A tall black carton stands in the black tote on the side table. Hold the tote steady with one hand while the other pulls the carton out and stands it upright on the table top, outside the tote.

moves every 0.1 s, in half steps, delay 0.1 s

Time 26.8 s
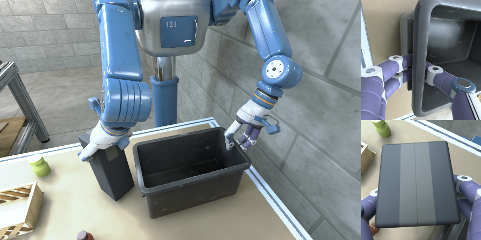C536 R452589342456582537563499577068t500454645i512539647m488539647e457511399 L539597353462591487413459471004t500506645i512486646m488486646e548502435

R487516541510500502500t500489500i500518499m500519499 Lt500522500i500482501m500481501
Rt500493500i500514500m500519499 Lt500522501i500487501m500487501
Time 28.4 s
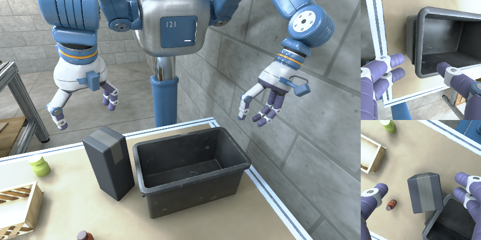C536 R447560343478596519564500577094t500444645i512555647m488555646e441478413 L549572357462591486413459471045t500532646i512469647m488469646e553487443

R495474507 L505482509
R497488505499500498500 L499492508
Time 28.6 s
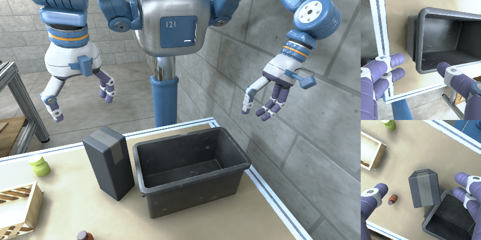C536 R447556344482597516564499576094t500444645i512555647m488555646e438475416 L551569357462591486413459471045t500532646i512469647m488469646e553485444

R498494504
hold
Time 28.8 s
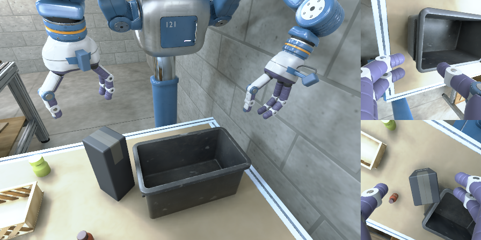C536 R447555344483597515564499576094t500444645i512555647m488555646e438474416 L551568358462591486413459471045t500532646i512469647m488469646e554485445

L495498507
hold
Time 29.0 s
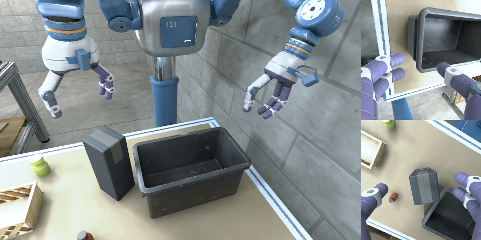C536 R447555344483597515564499577094t500444645i512555647m488555646e438474416 L551568358462591487413459471045t500532646i512469647m488469646e554485445

hold
hold
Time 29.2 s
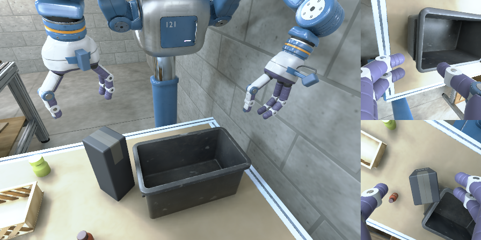C536 R447555344483597515564499577094t500444645i512555647m488555646e438474416 L551568358462591487413459471045t500532646i512469647m488469646e554485445

hold
hold
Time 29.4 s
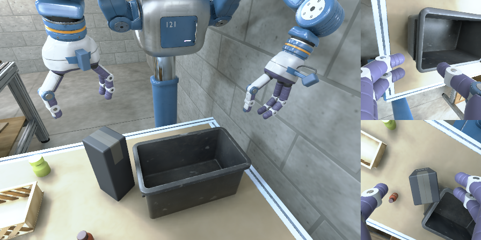C536 R447555344483597515564499577094t500444645i512555647m488555646e438474416 L551568358462591487413459471045t500532646i512469647m488469646e554485445

hold
hold
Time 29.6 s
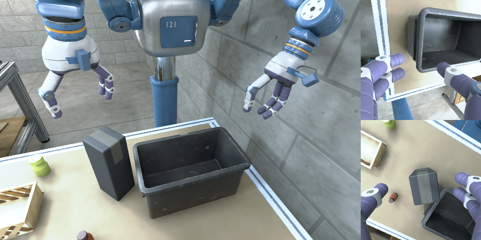C536 R447555344483597515564499577094t500444645i512555647m488555646e438474416 L551568358462591487413459471045t500532646i512469647m488469646e554485445

done
